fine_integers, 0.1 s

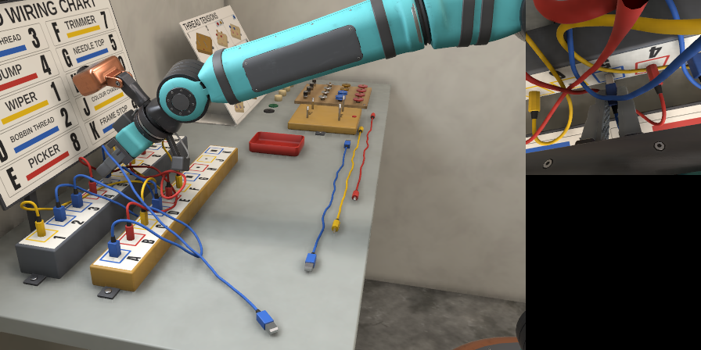R 887 107 81, 73 5 -68, -6 100 1, 11. Base. Camera 359 843 455, 28 -87 -41, -95 -31 0
88726,10709,8130,-663,23209,388,1089,0,0,0

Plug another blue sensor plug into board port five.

88706,10717,7206,-665,23221,386,0,-8,4,2
